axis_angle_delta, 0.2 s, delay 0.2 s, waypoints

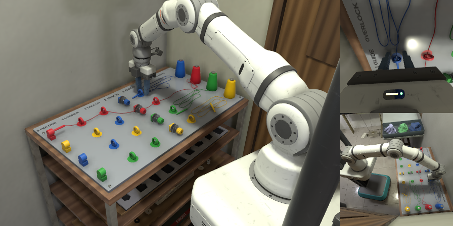R 771 -2 17, 0 -1 -100, -97 -26 0, 35. Base. Camera -237 520 649, 70 -46 -55, -53 -85 2

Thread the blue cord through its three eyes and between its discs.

position: -0.3 1.4 0.0; rotation: 0.99 -0.14 0.01 0.2
base: 0.1 0.0 0.0
